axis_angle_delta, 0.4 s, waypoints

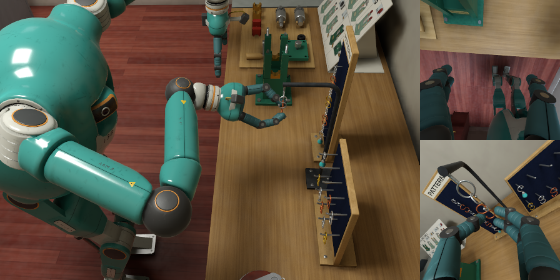R 589 -52 259, 96 5 -26, -13 -78 -61, 13, tips 0 -16 146, 12 15 147, -12 13 147. L 434 200 229, 0 0 -100, 0 -100 0, 126, tips 0 75 145, 12 -74 147, -12 -74 147. Base. Camera 514 -759 940, -9 66 -74, 100 7 -6

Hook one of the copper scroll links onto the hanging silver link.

right position: 0.0 -0.7 -0.7; gripper: 1.1; thumb: 0.0 0.1 0.0; index: 0.0 -0.2 0.0; middle: 0.0 0.0 0.0
left position: 0.0 0.0 0.0
base: 0.0 0.0 0.0
